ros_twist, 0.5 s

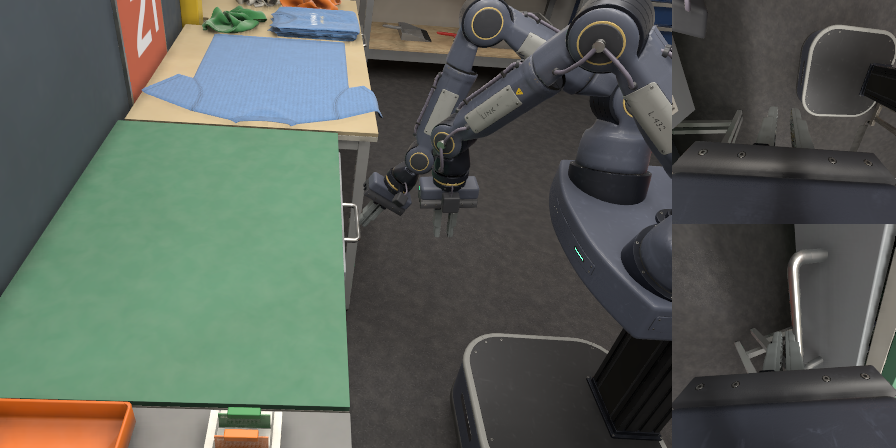R 562 -227 648, 50 0 -87, 87 0 50, 4. L 414 -47 772, -11 0 -99, -99 1 11, 16. Base. Camera 677 822 1443, -4 -79 -61, -100 -1 7

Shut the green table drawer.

right_twist: {linear: {x: 0.020, y: 0.002, z: 0.000}, angular: {x: 0.00, y: 0.00, z: 0.00}}
right_gripper: {position: 0.007}
left_twist: {linear: {x: 0.000, y: 0.000, z: 0.000}, angular: {x: 0.00, y: 0.00, z: 0.00}}
left_gripper: {position: 0.016}
cmd_vel: {linear: {x: 0.000, y: 0.000}, angular: {z: 0.000}}
